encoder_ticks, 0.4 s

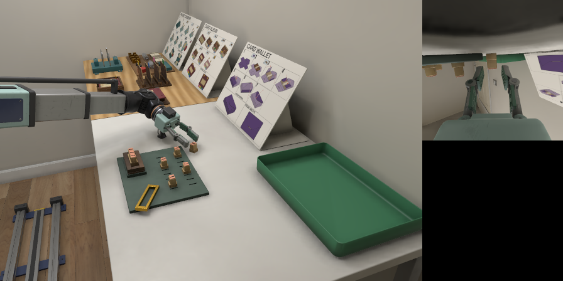R joints 62 74 139 115 -70 -82 -75, 189 -714 840, -80 -47 -37, 49 -87 3, 36. Torso joints 626. Base. Camera -765 -445 1367, 83 -30 -47, -35 -94 -2
2755,2895,139,115,1257,1113,1200,36,626,0,0,2048

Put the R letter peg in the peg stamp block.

2805,2995,131,107,1549,1125,1402,36,626,0,0,2048
